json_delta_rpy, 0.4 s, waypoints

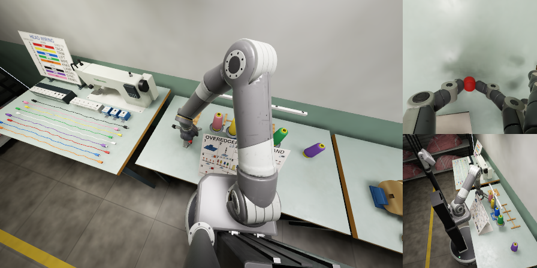R 426 275 764, 5 -1 -100, 95 -30 5, 18, tips 0 -22 174, 30 112 167, 0 19 177, -30 112 167. Base. Camera 8 163 1568, 51 4 -86, 9 -100 0

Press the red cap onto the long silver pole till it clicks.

{"arm": {"position": {"x": 6.2, "y": -5.4, "z": 96.5}, "rotation": {"roll": -0.1, "pitch": 0.1, "yaw": 0.0}, "grip": 0.02, "thumb": {"thumb_x": 0.0, "thumb_y": 24.7, "thumb_z": -11.5}, "index": {"index_x": 0.0, "index_y": -13.6, "index_z": 7.5}, "middle": {"middle_x": 0.0, "middle_y": -37.6, "middle_z": -19.8}, "ring": {"ring_x": 0.0, "ring_y": -13.1, "ring_z": 8.1}}, "base": {"forward": 0.1, "left": 0.0, "turn_left": 0.0}}
